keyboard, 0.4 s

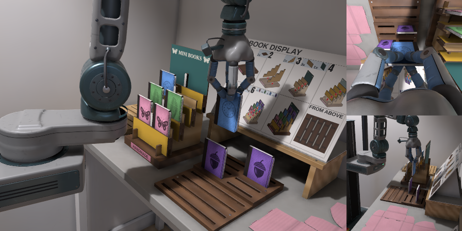R 174 223 776, 11 99 7, 9 -8 99, 12, tips 0 -16 156, 16 0 156, 0 15 156, -15 0 156. Base. Camera 492, 3 36 93, 100 -8 0

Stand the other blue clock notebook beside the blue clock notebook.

> a53 r46 w51 l1 x12
